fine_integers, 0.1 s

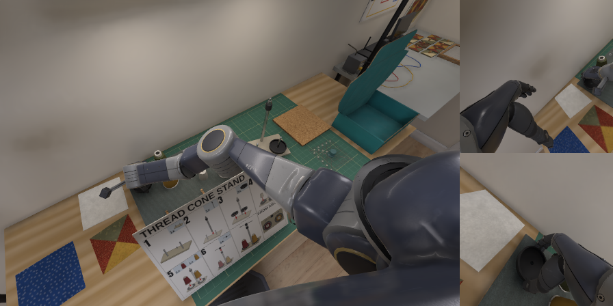R 572 158 24, 0 0 -100, 97 26 0, 72, tips 15 4 124, 23 91 125, 6 90 125, -10 40 61, -21 40 55. L 443 381 370, 0 0 -100, -100 0 0, 96, tips 15 12 123, 21 -106 124, 4 -106 125, -13 -107 122, -28 -104 102. Base. Head -23 54. Camera 101 -25 736, 54 -23 -81, -39 -92 0
57178,15806,2405,19136,24889,27,7173,1495,376,12444,2347,9107,12507,622,8990,12524,-959,4006,6111,-2092,3957,5492,44335,38092,37007,22180,-22189,-10,9600,1508,1204,12307,2107,-10567,12423,401,-10620,12530,-1251,-10690,12154,-2810,-10438,10221,0,0,0,-3990,9482

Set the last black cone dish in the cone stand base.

57127,15743,2948,19137,24889,27,5678,1586,2298,12403,2264,8058,12513,623,8096,12424,-962,4009,5853,-2094,4004,5335,44348,38086,37005,22182,-22201,-16,9600,1508,1204,12307,2107,-10567,12423,401,-10620,12530,-1251,-10690,12154,-2810,-10437,10222,-12,-13,-1,-3964,9468
